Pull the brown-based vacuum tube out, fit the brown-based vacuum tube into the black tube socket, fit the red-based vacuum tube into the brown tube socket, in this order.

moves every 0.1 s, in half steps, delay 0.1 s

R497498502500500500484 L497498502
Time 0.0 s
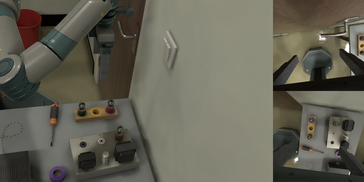C545 R492675450500600500525500403128e438644396 L494669557500600500525500403128e464612636

R502504499500496500500
R508514493500490500484
R520534482500476500500
R531556470500460500484
R545580458499444498500
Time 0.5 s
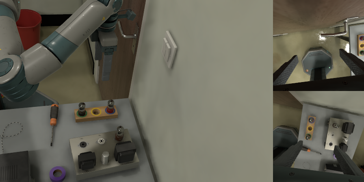C545 R494679448499600500534500406083e438644396 L494669557500600500525500403128e464612636

R555596447499434498484
R564606442499426498500
R565610441499424498485
R564614442501422497500
R560616444501422497500
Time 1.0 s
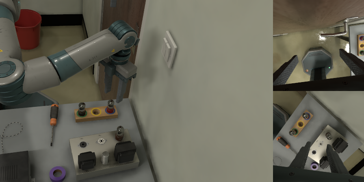C545 R509704435499600500580501440049e436648395 L494669557500600500525500403128e464612636

R548614456500428496500
R533610469498434497500
R516590484498448497500
R504564495499462498500
R500534500500478496500
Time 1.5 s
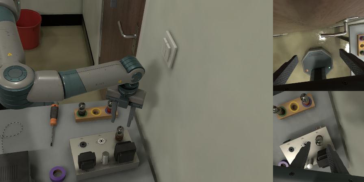C545 R516725428499600500598501480049e438652396 L494669557500600500525500403128e464612636

R499514503
R497502502499498498500
hold
hold
hold
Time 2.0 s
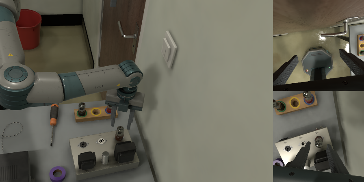C545 R516728429500600500599500487049e438652396 L494669557500600500525500403128e464612636

hold
hold
R497494502
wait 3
R498510501
R499524503
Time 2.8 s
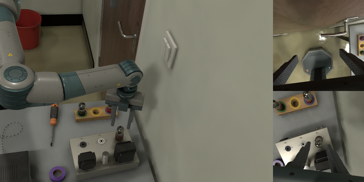C545 R516728429500600500599500487049e438652396 L494669557500600500525500403128e464612636

R499544503
R501556502
R500564500
R498562501
R496550500
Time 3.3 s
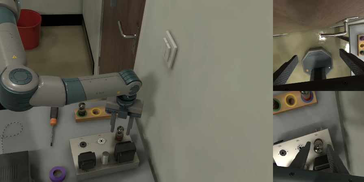C545 R517739429500600500599500487049e439655397 L494669557500600500525500403128e464612636

R497538502
R498524501
R498514501
R498506501
hold
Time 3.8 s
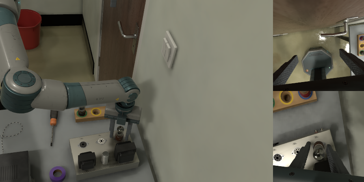C545 R516747429500600500599500487049e440657397 L494669557500600500525500403128e464612636

hold
hold
R498496501500500500460
R498496501500500500460
R498496501500500500460
R497496502500500500490
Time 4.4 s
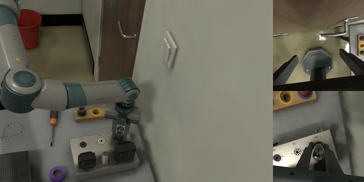C545 R516747429500600500599500487031e440657397 L494669557500600500525500403128e464612636

R497496502500500500490
R497496502500500500490
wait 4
R497492502
R497488502
R497482502
R497474502
R497460502
R497446502
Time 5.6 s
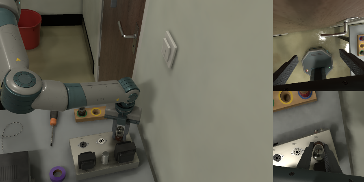C545 R516747429500600500599500487030e440657397 L494669557500600500525500403128e464612636

R497428502
R498424501
R498440501
R502446499
R500458500
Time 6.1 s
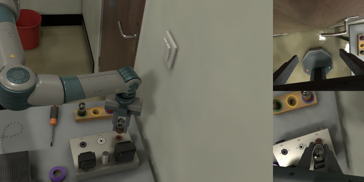C545 R516733429500600500599500487030e438654396 L493669557500600500525500403128e464612636

R498468501
R495480503
hold
hold
R498498501
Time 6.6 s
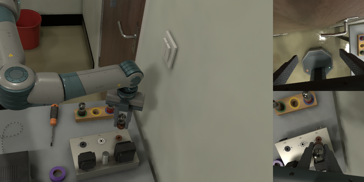C545 R516728429500600500599500487030e438653396 L494669557500600500525500403128e464612636

hold
hold
R494496501500508500500
R487496498500520500500
R478496494500542500500
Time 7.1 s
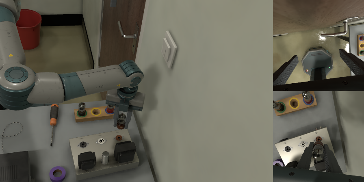C545 R516728429500600500598500482030e437652396 L494669557500600500525500403128e464612636

R470496492500560500500
R462496490500580500500
R455496489500590500500
R451496487500598500500
R451496487500600500500
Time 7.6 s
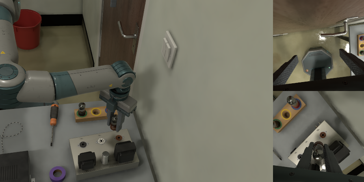C545 R509728426500600500577500436030e432649393 L494669557500600500525500403128e464612636

R450496485500600500500
R451496487500600500500
R451496487500600500500e461480488
R451496487502600499500e459484489
R451496487502600499500e461482492
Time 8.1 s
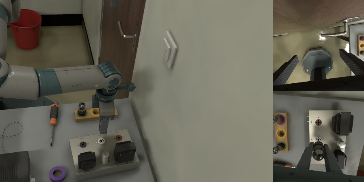C545 R498728423500600499510499401030e423642391 L494669557500600500525500403128e464612636

R451498487501600502500
R451502487501600502500
R454506488500600500500
R456514488500600500500
R459522489500598500500
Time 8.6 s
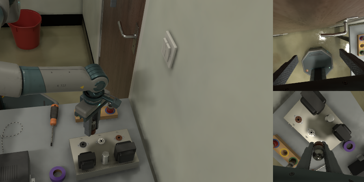C545 R488729420500600500438500422030e413637389 L494669557500600500525500403128e464612636

R466526489500592500500
R473526493500580500500e490498499
R482518497500560500500e495504499
R487510498500540500500
R493504500500520500500
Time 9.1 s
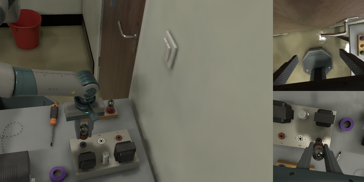C545 R482735418500600500403500474030e409635388 L494669557500600500525500403128e464612636

R496502500500508500500
hold
hold
R497504502
R497514502499500498500
R499524503
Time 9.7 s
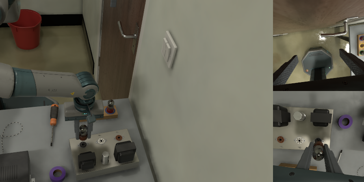C545 R482736418499600500402499478030e409635388 L494669557500600500525500403128e464612636

R499528503501502497500
R499528503
R497526502
R498520501
R498516501
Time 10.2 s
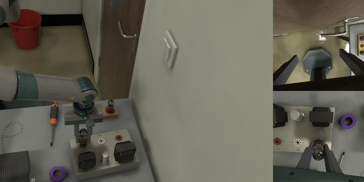C545 R482742418500600500402501479030e411636389 L494669557500600500525500403128e464612636

R498512501
R498508501
R497504502
hold
R497500502
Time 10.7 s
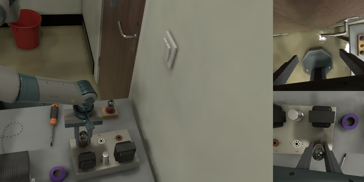C545 R482745418501600500402501479030e412637389 L494669557500600500525500403128e464612636

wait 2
R497506502
R497512502
R497518502
R496524500499500503500
R494526501
R494530501
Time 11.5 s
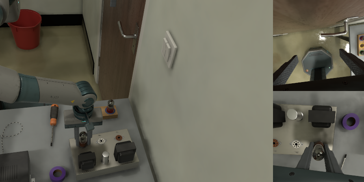C545 R482746418501600500402501479030e413637389 L493669557500600500525500403128e464612636

R494530501
R494528501
R494526501
R494524501
R494518501
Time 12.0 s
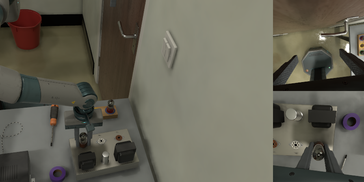C545 R482747418501600500402500479030e414638389 L493669558500600500525500403128e464612636

R494510501
R495504503
R497498502
R497494502
R497492502
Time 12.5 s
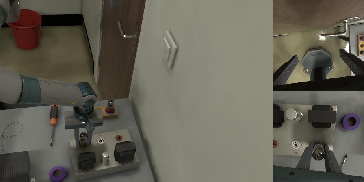C545 R482747418500600500402500479030e413638389 L494669557500600500525500403128e464612636

hold
hold
R497492502501500502518
R497494502
hold
R497498502500500500500
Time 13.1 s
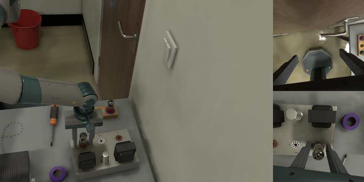C545 R482747418500600500402500479048e413637389 L494669557500600500525500403128e464612636

hold
R498496501
R498484501
R497466502
R497438502
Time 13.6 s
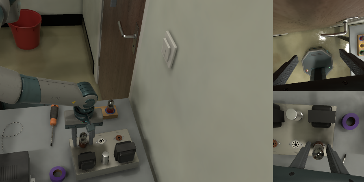C545 R482745418500600500402500479048e413636389 L494669557500600500525500403128e464612636

R500414504500494500500
R512406528500468500500
R524418558500440500500e516520500
R535448584500416500500
R543478598500404500500
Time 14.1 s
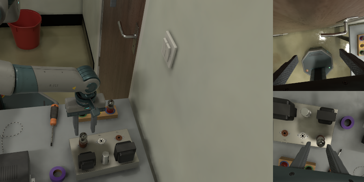C545 R484728424500600500410500457048e412637389 L493669557500600500525500403128e464612636

R543498602498400501500
R542502601500398500500
R541502599500398500500 L497498502
R540504597500398500500
R542508601500398500500
